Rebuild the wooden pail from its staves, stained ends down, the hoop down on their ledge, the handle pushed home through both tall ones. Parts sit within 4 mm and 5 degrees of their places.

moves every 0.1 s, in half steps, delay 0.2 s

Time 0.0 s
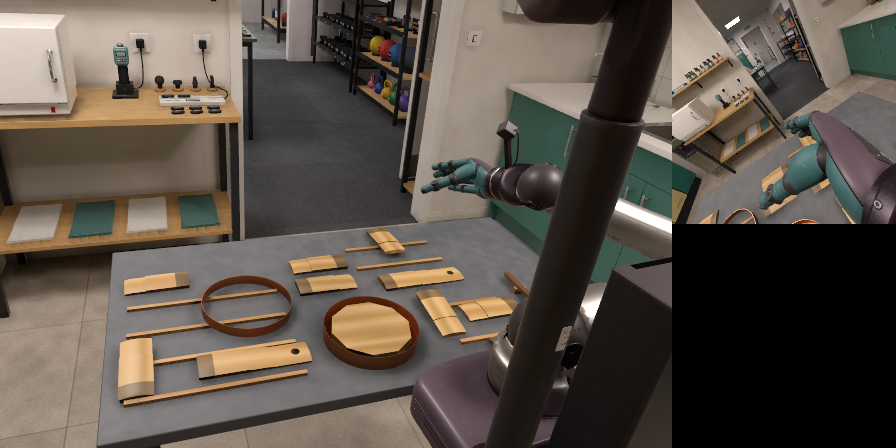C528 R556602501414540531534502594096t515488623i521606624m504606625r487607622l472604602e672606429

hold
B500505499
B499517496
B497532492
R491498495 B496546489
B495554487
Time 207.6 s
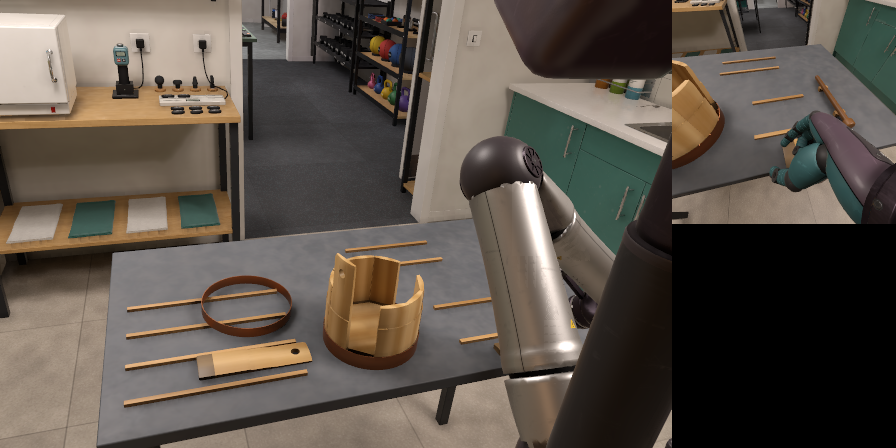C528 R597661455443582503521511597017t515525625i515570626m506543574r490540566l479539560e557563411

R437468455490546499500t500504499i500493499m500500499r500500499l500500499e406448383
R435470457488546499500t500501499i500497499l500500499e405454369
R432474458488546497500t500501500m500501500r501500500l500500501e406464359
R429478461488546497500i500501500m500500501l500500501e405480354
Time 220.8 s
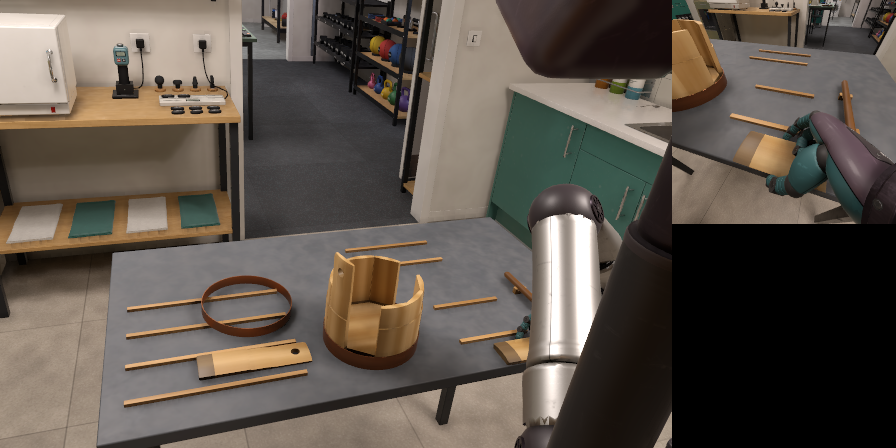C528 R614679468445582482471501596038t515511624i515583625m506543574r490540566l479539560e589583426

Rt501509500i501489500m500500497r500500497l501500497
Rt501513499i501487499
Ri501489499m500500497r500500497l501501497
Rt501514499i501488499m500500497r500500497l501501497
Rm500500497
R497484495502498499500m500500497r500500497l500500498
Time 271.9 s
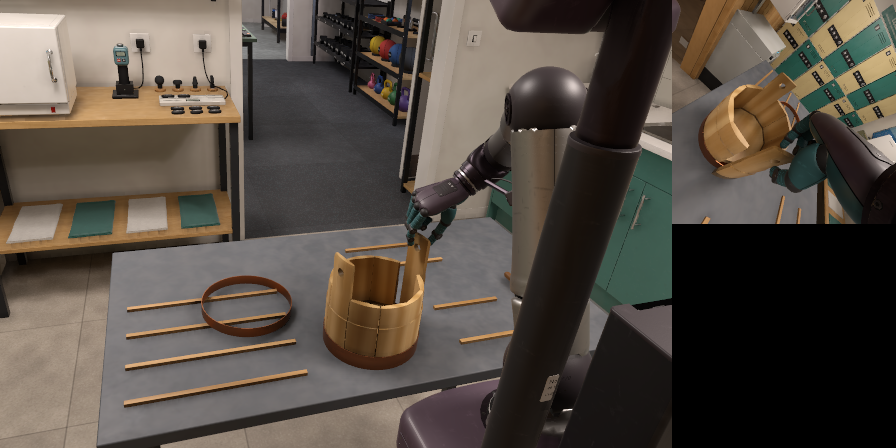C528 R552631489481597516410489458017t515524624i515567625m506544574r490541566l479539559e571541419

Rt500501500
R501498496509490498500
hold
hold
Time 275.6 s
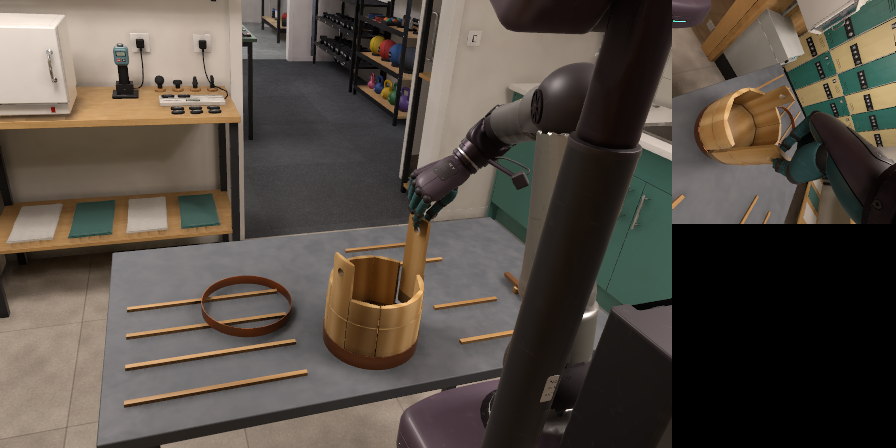C528 R550619487481594530416500447000t515535625i516556626m507544565r490541559l478541553e574538408

hold
R502502499498500501500
R500504500495498503500
R499506498
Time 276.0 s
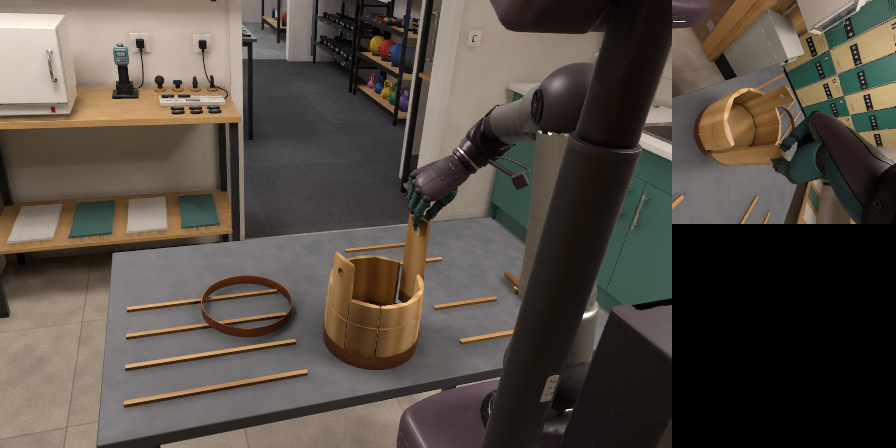C528 R550619487481594530416500446000t515535625i516556626m507544565r490541559l478541553e574538408

R497506497
R496506493
R496506493
hold
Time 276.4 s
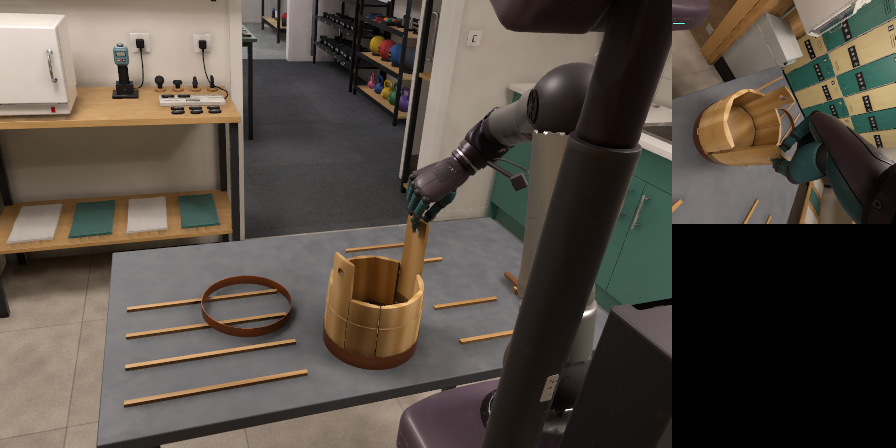C528 R550620487480594528416498446000t515535625i516556626m507544565r490541559l478541553e573538409

hold
hold
hold
R500500498t502508498r500501499l500500499
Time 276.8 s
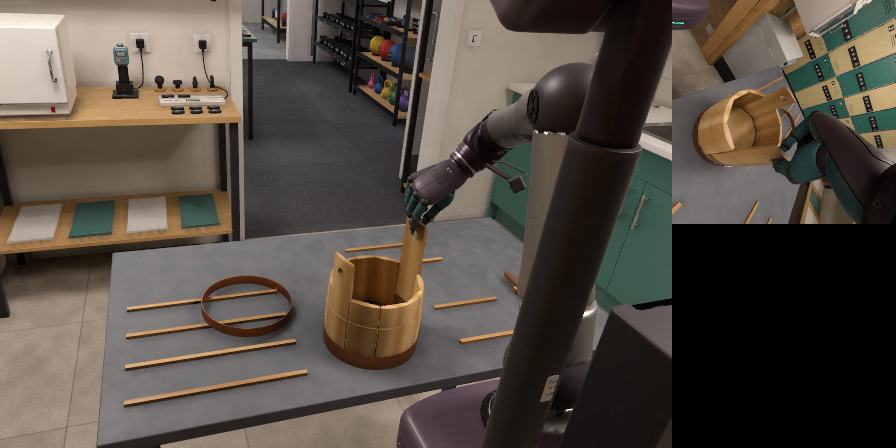C528 R549621486480594528416498446000t515535625i516556626m507544565r490541559l478541553e573538409

R501504496
R501508496
R500510498
R502512499
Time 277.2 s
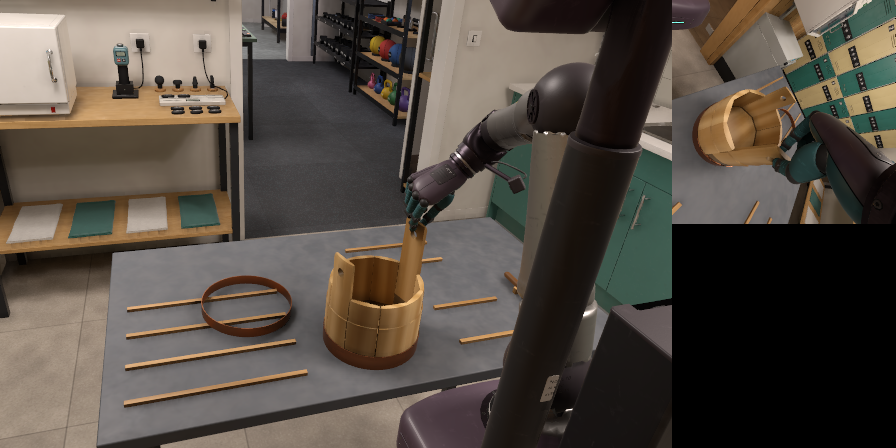C528 R549621486480594528416498446000t516535625i516556626m507544565r490542558l478541553e573538409

R502514499
R502514499
R500512498
R501512496
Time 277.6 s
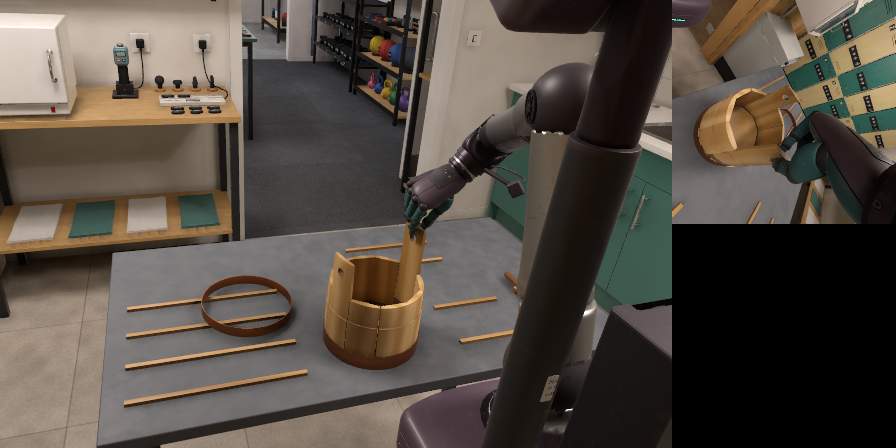C528 R549624486480594528416498446000t516535625i516556626m507544565r490542558l478541552e573539410

R501512496
R501512496
R501512496
R501512496
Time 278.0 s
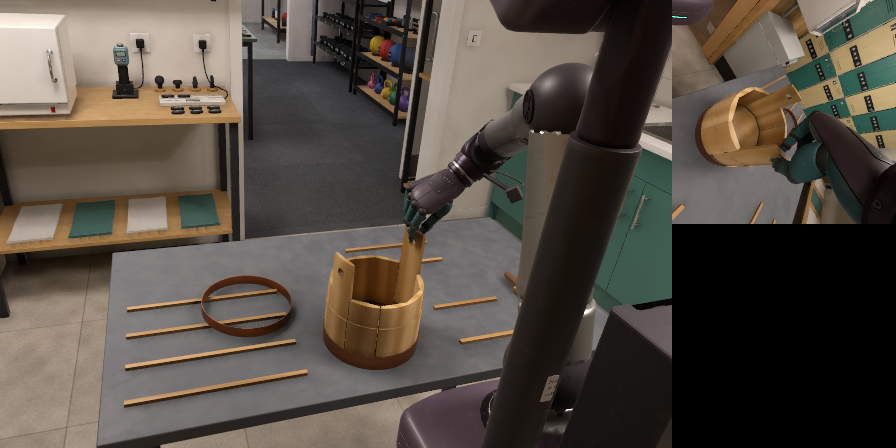C528 R549626486480594528416498446000t516535625i516556626m507544565r490542558l478541552e573539411

R501512496
R499512496
R499510496
R500506498
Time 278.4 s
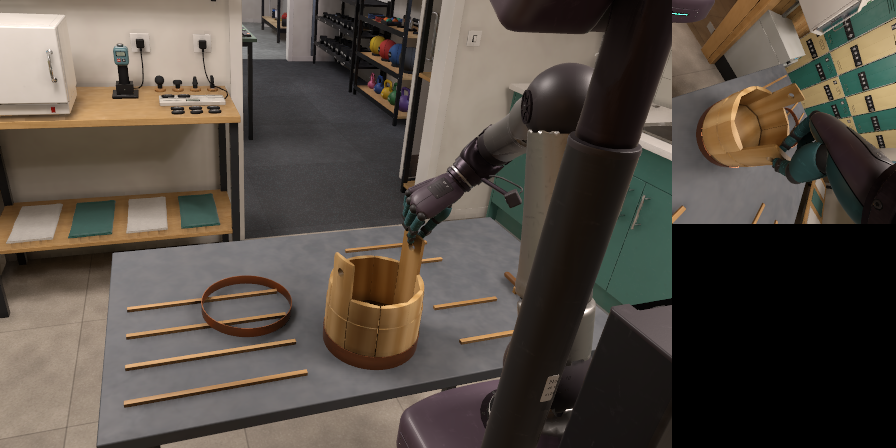C528 R549628485480594528416498446000t516535625i516556626m507544565r490542558l478541552e572539412

hold
R502500499
hold
hold
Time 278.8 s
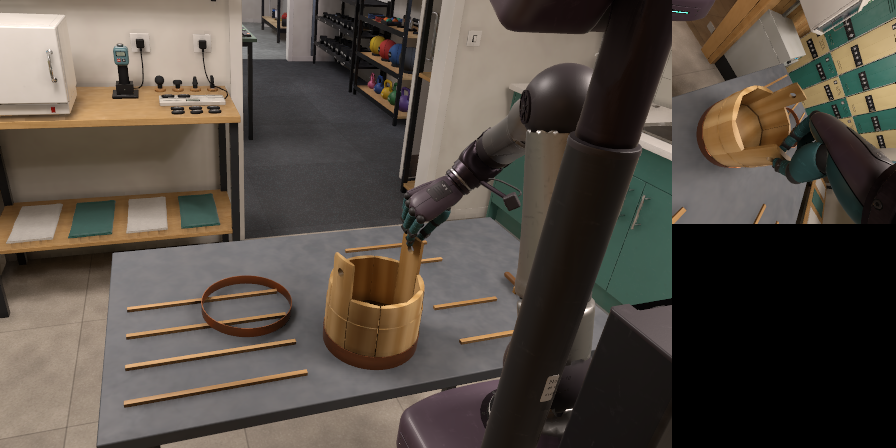C528 R548629485480594528416498446000t515535625i516556626m507544565r490542558l478541552e572539412

hold
hold
R503500497
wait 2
Rt501504499i501496499
Rt501500500i500499500
Rt500498500i500502500
Rt500496500i499504500
Rt500490499i499512499m500500502r500500502l500500502
Ri499510499m500500505r500499505l500499504
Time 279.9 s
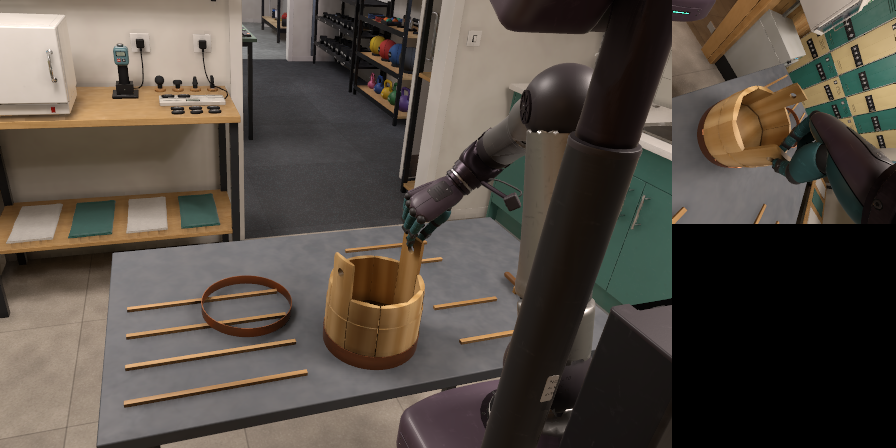C528 R549629485480594528416498446002t515533625i516558626m507544565r490542558l478541552e572539412

Rt500495500r500499504
Ri500501500m500501504r500500503l500500503
Rt500501500m500500502r500500502l501500502
Rm500500502r500500502
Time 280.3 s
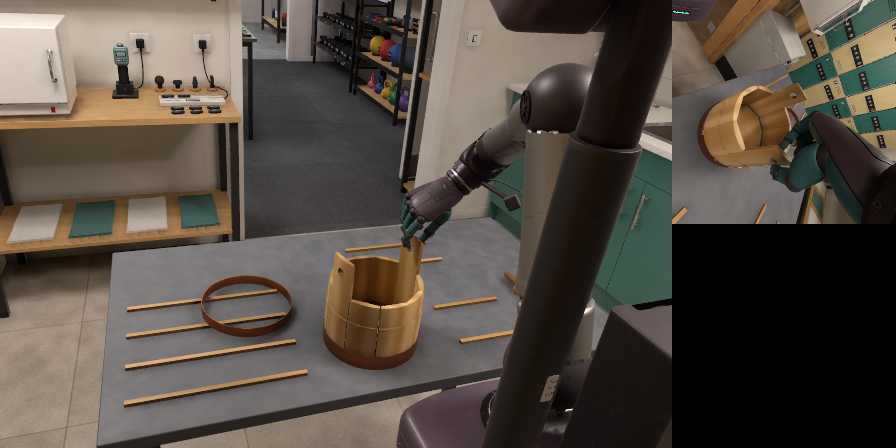C528 R549629485480594528416498446016t515525624i515568625m507544570r490541562l478540556e572539412

Rm500500502r500500502l501500502
Rm500500502r500500502
Rm500500502l500500501
Rr500499501l500499501
R500496498
R502476499
R502454499
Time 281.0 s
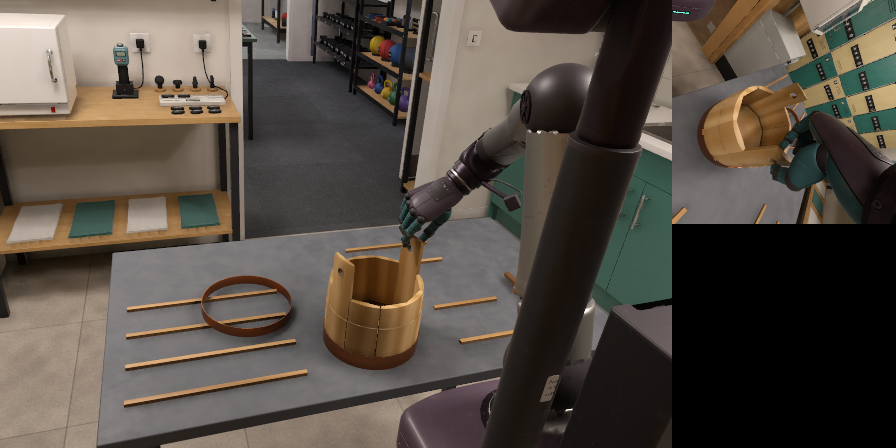C528 R549629485480594528416498446014t515526624i515567625m507544573r490540566l479539560e572539412

R502438499
R500436498
R500456498
R502476499498500500500
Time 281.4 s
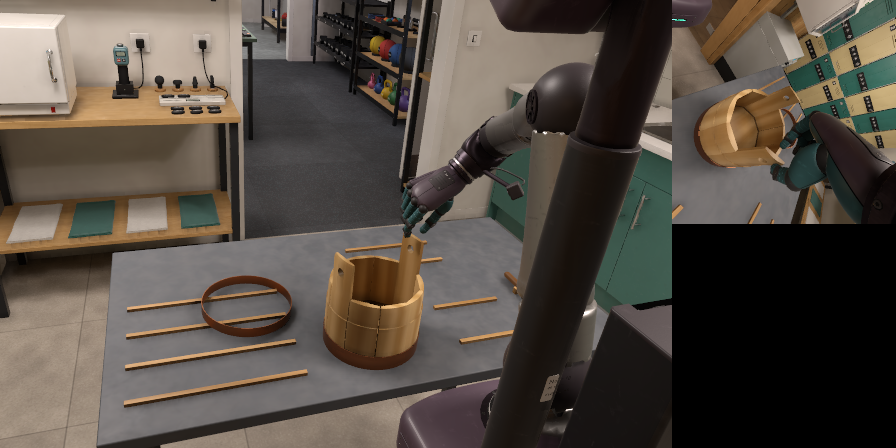C528 R549621485480594528416498446014t515526624i515567625m507544574r490540566l479539560e573538409

hold
R502496499
hold
hold
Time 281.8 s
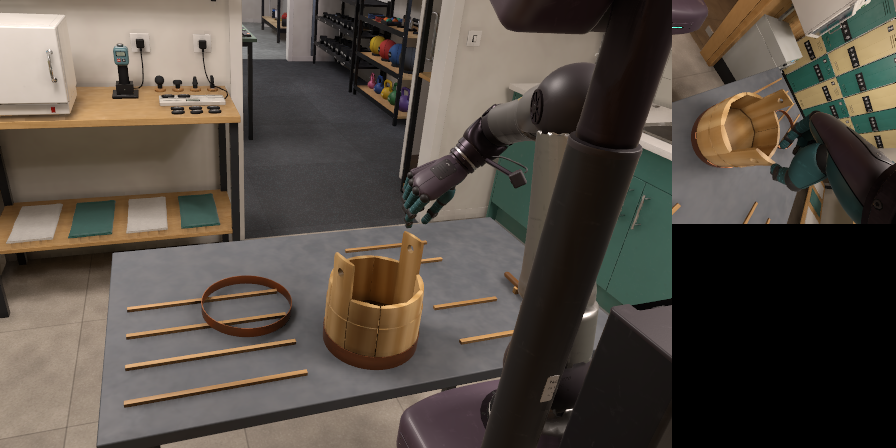C528 R549618485480594527416498446014t515526624i515567625m507544574r490540566l479539560e574538408

Rt500499501i500502501m499500502
Rt499491502i500511502m499501512r500499505l500500501
Rt499478502i500523502m498509532r499501525l501498514
Rt500468499i503531498m498538546r496526550l499510538
Rt501471497i502523497m497559537r496558549l494542546
Ri505516497m500552518r498559529l492564527
